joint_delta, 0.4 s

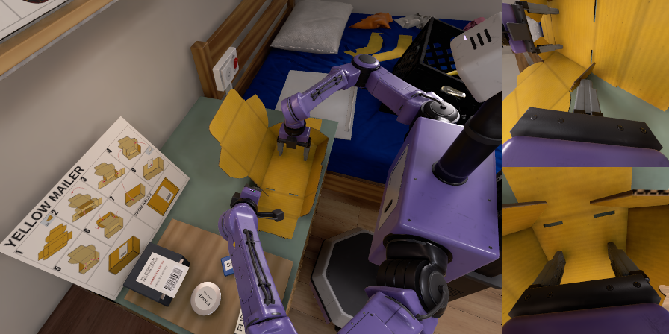R joints 93 41 96 112 -45 -119 14, 441 -106 15, 0 0 -100, -99 -13 0, 80. L joints 128 63 49 118 -28 -40 36, 486 112 57, 21 -77 -60, 7 63 -78, 0. Torso joints 552. Base. Camera 249 468 751, 33 -50 -80, -89 -44 -10

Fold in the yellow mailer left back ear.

R490502499505485508497501 L475370524502456622555500 B500500500
